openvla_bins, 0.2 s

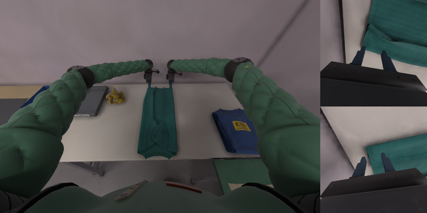R 101 -210 1050, 0 65 76, 2 76 -65, 43. L -101 -209 1039, 0 65 76, 1 76 -65, 46. Base. Head 0 49. Camera 723, 0 -65 -76

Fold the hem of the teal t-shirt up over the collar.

127 130 140 128 128 128 101 129 130 144 128 128 128 107 128 128 128 128 128
